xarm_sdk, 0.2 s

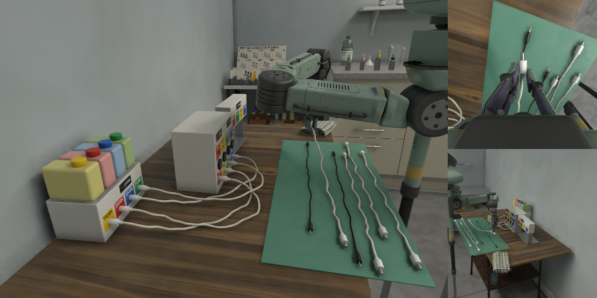R 336 -425 871, -1 -9 -100, -100 6 1, 14. Base. Camera 775 649 1229, -8 -92 -37, -99 11 -4
arm.set_servo_cartesian([335.6, -425.3, 871.2, 179.5, -5.4, -93.5])
arm.set_gripper_position(103)
base.move(0.0, 0.0, 0.0)

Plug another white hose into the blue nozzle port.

arm.set_servo_cartesian([360.3, -451.4, 880.2, 179.4, -5.9, -84.6])
arm.set_gripper_position(0)
base.move(-0.1, 0.0, 0.0)
